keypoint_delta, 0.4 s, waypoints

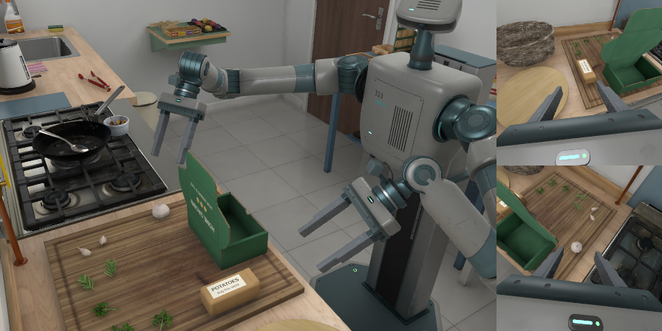R -212 596 1028, -26 83 -50, -87 1 49, 77. L 146 608 675, -77 63 -14, -29 -14 95, 86. Base. Camera 1686, 1 52 85, 100 -1 0

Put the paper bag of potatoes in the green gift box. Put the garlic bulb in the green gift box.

R493503502498500501498498502 L352465539536556450583526468 B500500500
